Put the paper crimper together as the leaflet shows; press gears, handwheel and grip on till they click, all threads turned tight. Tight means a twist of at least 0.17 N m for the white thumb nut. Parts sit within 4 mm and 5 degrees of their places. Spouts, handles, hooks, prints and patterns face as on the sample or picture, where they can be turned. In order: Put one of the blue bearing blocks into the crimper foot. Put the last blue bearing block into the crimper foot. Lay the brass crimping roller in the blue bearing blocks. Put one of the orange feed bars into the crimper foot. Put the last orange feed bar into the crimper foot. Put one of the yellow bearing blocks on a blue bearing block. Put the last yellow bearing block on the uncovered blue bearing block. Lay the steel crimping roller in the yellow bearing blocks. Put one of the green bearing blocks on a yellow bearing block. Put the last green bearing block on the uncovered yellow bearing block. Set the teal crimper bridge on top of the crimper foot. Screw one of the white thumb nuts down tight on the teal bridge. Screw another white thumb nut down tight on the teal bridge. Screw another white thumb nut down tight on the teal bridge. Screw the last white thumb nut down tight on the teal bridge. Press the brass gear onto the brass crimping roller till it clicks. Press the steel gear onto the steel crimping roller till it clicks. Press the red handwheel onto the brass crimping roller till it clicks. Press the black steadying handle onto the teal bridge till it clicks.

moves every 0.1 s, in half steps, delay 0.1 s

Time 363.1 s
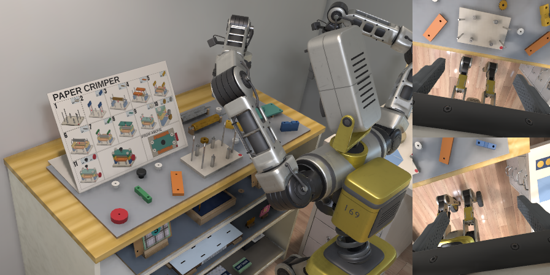C534 R618676617500600500576500565110e683636590 L536680578500600500576500565110e529638507

hold
B500500502
B500500506
B500500512
B500500519
B500500525
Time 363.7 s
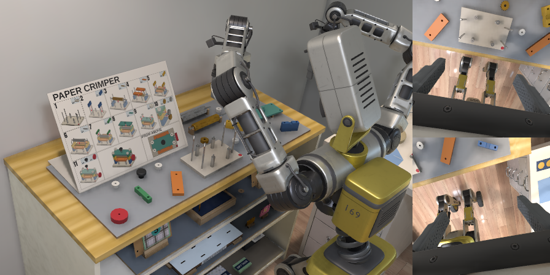C534 R615676617500600500574500567110e680636592 L534680576500600500574500567110e528638504

R498500499 B500500531
L498500499 B500500537
B500500543
B500500548
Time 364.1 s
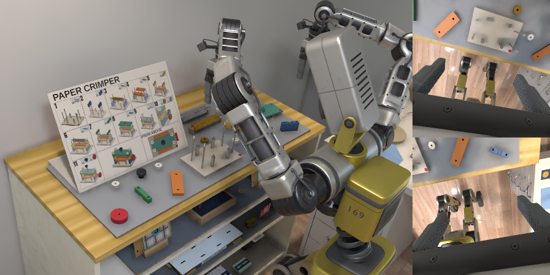C534 R601676615500600500566500575110e669636598 L525680565500600500566500575110e529638494

L501500498 B499500553
B499500558
R498500499 B500500562
B500500566
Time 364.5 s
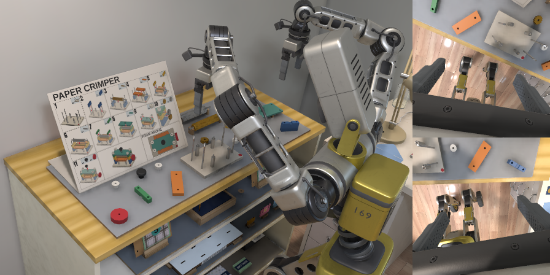C534 R585676611500600500554500584110e652636605 L517680550500600500554500584110e531638478

B500500570
B500500573
B500500576
L498500499 B499500579
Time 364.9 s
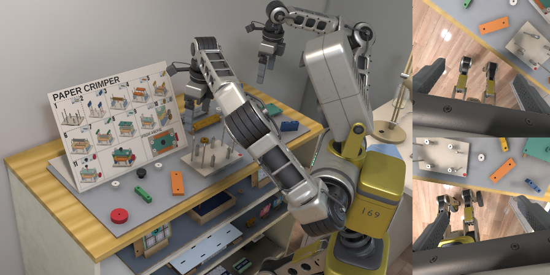C534 R561676601500600500534500594110e628636609 L509680526500600500534500594110e539638458

B499500581
B500500582
B500500583
B500500584
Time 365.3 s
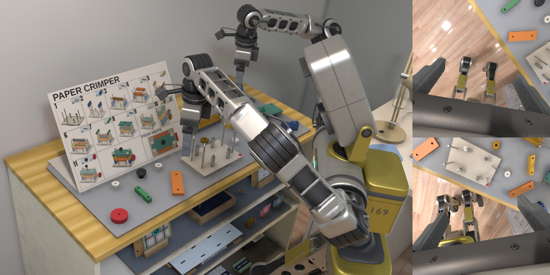C534 R538676583500600500510500600110e601636607 L506680498500600500510500600110e552638439

B499500585
B499500585
B500500584
B500500582
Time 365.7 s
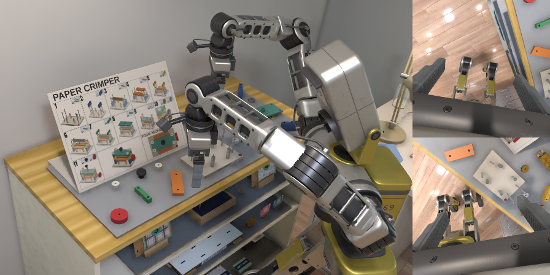C534 R520676559500600500484500599110e574636598 L511680468500600500484500599110e570638423

B500500580
B499500578
B499500576
B500500573
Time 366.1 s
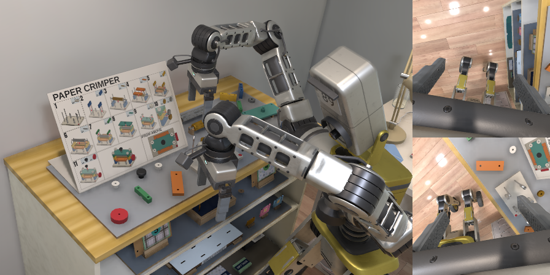C534 R509676533500600500460500592110e552636584 L522680443500600500461500592110e590638414

B500500570
B500500566
B500500561
B500500557
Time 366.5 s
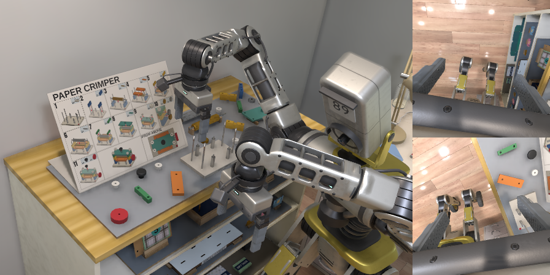C534 R505676509500600500442500582110e537636569 L537680423500600500442500582110e608638409

L499500502 B499500552
B499500547
B500500542
R499500502 B500500536
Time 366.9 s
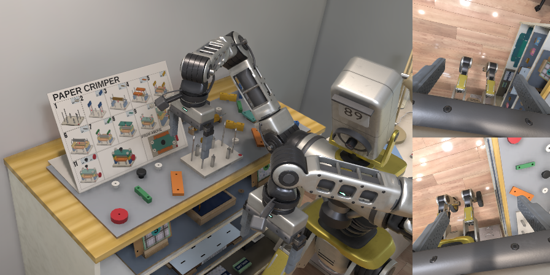C534 R506676491500600500430500572110e528636556 L550680411500600500430500572110e622638409

B500500530
L499500502 B500500524
B500500518
R499500502 B500500512
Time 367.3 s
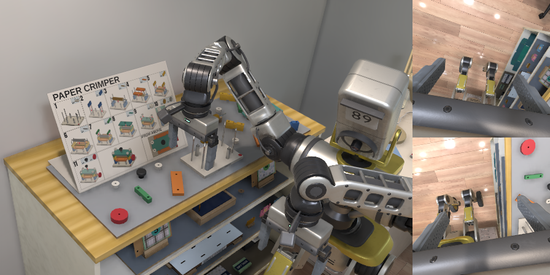C534 R507676481500600500424500565110e524636549 L558680406500600500424500565110e629638409

B500500506
B500500499
B501500491
B503500483
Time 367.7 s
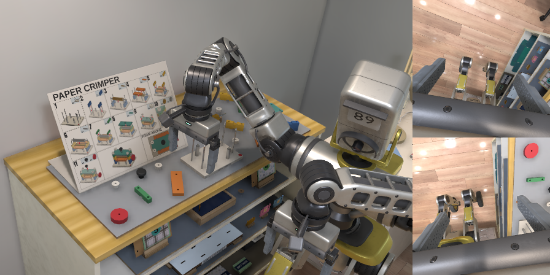C534 R507676480500600500424500565110e524636549 L559680405500600500424500565110e629638409

B504500476
L497500501 B505500469
R499500502 B506500462
B508499454
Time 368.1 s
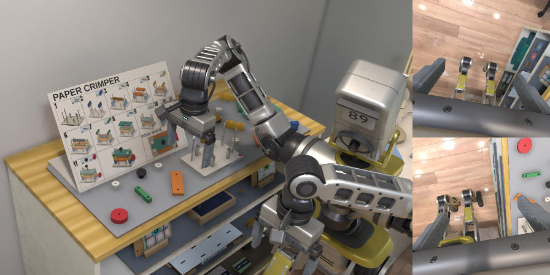C534 R504676488500600500429500570110e527636556 L550680409500600500429500571110e619638407

B509499448
L497500501 B509500442
R502500501 B510500437
B511499433
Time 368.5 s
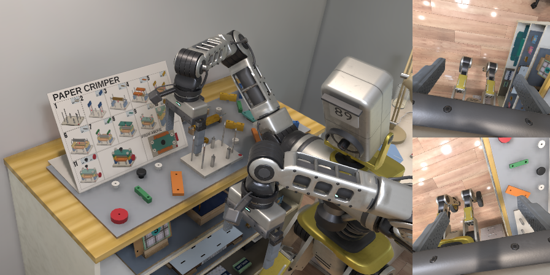C534 R501676505500600500442500581110e535636569 L532680419500600500442500581110e600638406

R499500502 B511499429
B512499424
B512499421
B513499420
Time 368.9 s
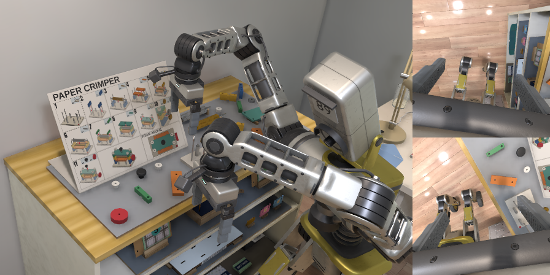C534 R501675528500600500461500592110e549637583 L513680438500600500461500592110e575638410

B513499419
B513499417
B513499417
B513499418
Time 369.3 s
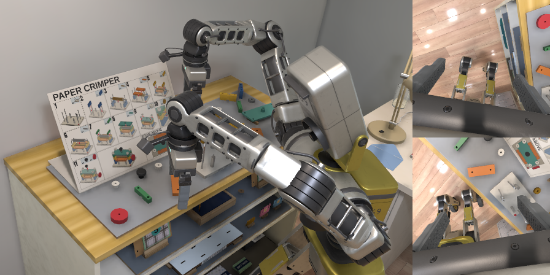C534 R508676553500600500485500599110e568637595 L496680463500600500485500599110e549638421

B513499420
B513499422
B512499425
B511499429
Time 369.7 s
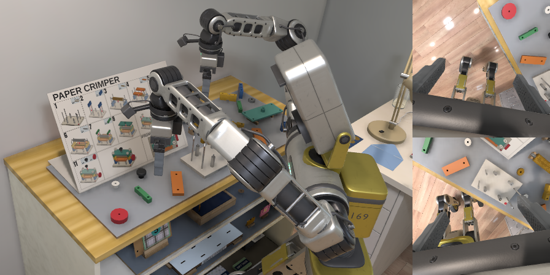C534 R520676575500600500510500600110e588637601 L487680490500600500510500600110e528638437

B510500433
B510500438
B509500443
B508499449
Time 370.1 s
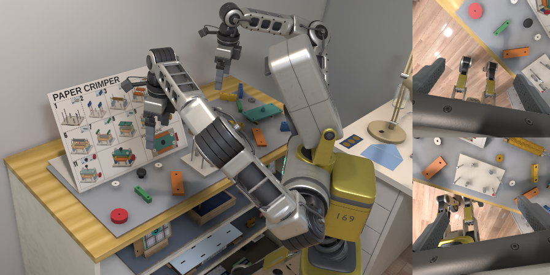C534 R533675591500600500529500596110e605637602 L484680514500600500529500596110e515638452

R500500500 B507499455
B506500462
R498500499 B505500470
L499500497 B504500477
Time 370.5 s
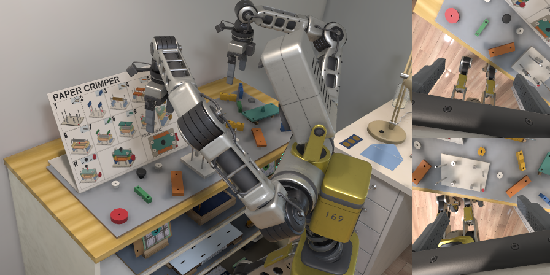C534 R544676599500600500542500591110e615637602 L485680530500600500542500591110e508638463

R498500499 B503500485
L499500497 B501500492
hold
hold
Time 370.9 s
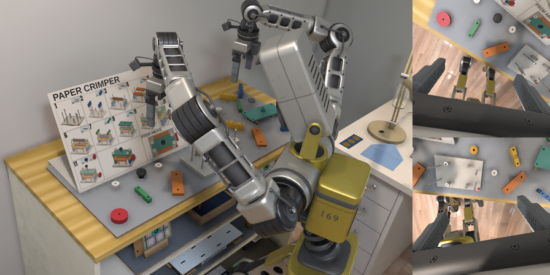C534 R547676602500600500545500589110e617636601 L486680534500600500545500589110e506638466

hold
hold
R508512501500504500478 L496506494500494500500
R519528506500508500500 L490512487500488500500
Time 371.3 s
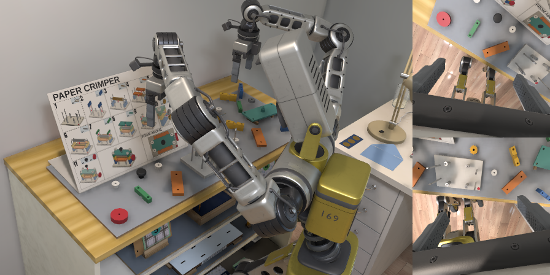C534 R548677602500600500547500588088e618637601 L485681533500600500543500591110e506638465

R534548512500512500500 L483522478500478500500
R548566516500518500500 L478532471500470500500
R554578516500522500500 L475536468500466500500
R556582517500522500500 L474538465500464500500
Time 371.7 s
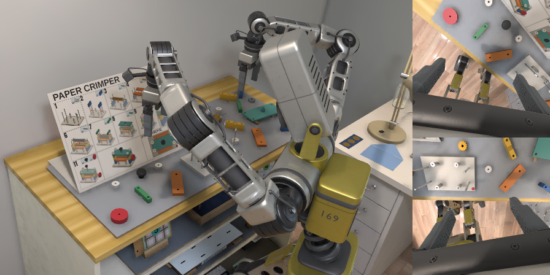C534 R557690605500600500557500582088e628646607 L481687528500600500524500597110e504639460

R558582518500522500500 L472538464500464500500
R556578517501520498500 L474536465500464500500e495502472
R547566513501518498500 L478530471500470500500e499500478
R539554510500516500500e531580515 L482524475500476500500
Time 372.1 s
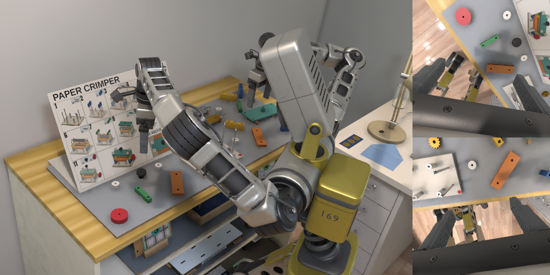C534 R569708608500600500570500571088e639665613 L475695520500600500497500600110e502640453

R535550510500512500500e533550499 L483524478500478500500
R535552510501512498500e542500477 L483524478500476500500e485518479
R540556513501516498500e548470459 L482526475500474500500e481524477
R545560512500518500500e546464452 L479528472500474500500
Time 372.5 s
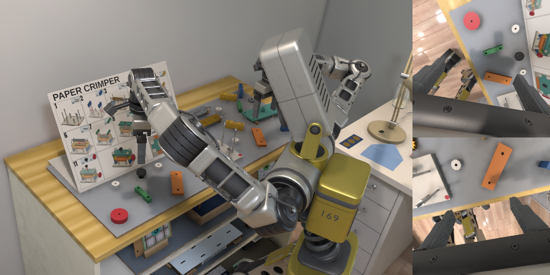C534 R577720611500600500577500563088e648668609 L471701515500600500478500597110e499643449

R550568515500518500500 L478530471500470500500e487520475
R555574519498520499500 L475536468500466500500e482528471
R557566530500522500500 L472538464500464500500e480532470
R559548545501522498500 L474538463500464500500e482530471
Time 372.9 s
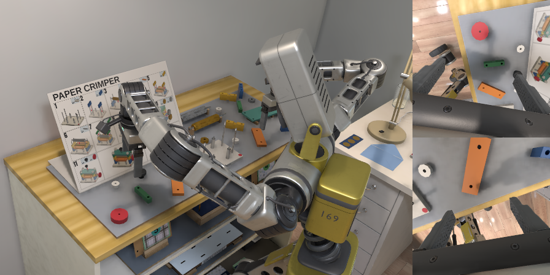C534 R588734615500600500585500552088e656662599 L466707508500600500457500590110e496648443

R559526560501522498500 L475536466500464500500e489524474
R558510574500522500500 L475534468499466502500e490522476
R559500581500522500500 L480526474499474502500e491522481
R558496583501522498500 L487518484500484500500e492518488
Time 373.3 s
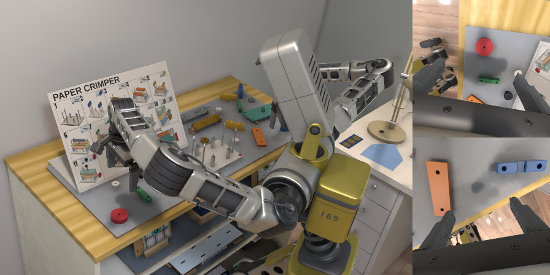C534 R600737630500600500593500538088e659660595 L461715501500600500436500577110e494654437

R550502571501520498500 L494508493e495510496
R539510558500516500500 L497502497500498500500
R524512536502510501500
R510512517
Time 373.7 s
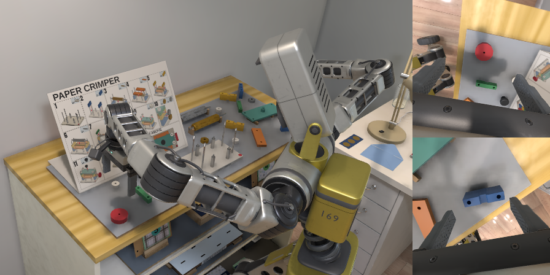C534 R609738643500600500597500526088e659661596 L460716500500600500433500575110e493655436

R504508506
hold
hold
hold
R498508499
